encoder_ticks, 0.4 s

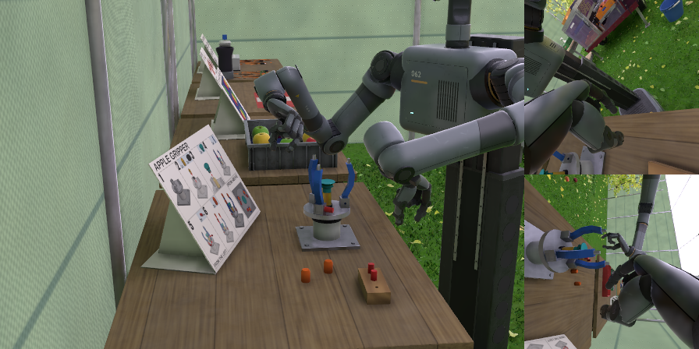R joints 17 32 4 124 84 -82 -82, 543 -139 1097, 63 37 -68, -35 92 18, 16, tips 16 24 123, 26 69 125, 6 44 75, -13 40 66. L joints 68 68 -77 80 -60 105 24, 468 244 1000, -1 -20 -98, 100 6 -2, 20, tips 17 -21 123, 26 -71 125, 6 -44 75, -13 -41 66. Torso joints 703. Base. Camera 1458 1175 1510, -52 -80 -29, -83 55 -2
2242,2410,2088,3462,3007,1117,1120,16,16,24,123,26,69,125,6,44,75,-13,40,66,2818,2825,1169,2956,1360,3240,2325,20,17,-21,123,26,-71,125,6,-44,75,-13,-41,66,703,0,0,2048

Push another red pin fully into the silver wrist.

2242,2410,2089,3461,3008,1117,1119,16,16,24,123,26,69,125,6,44,75,-13,40,66,2737,2722,1209,2650,1545,3192,2318,19,17,-21,123,25,-72,125,6,-44,75,-13,-41,66,703,0,0,2048
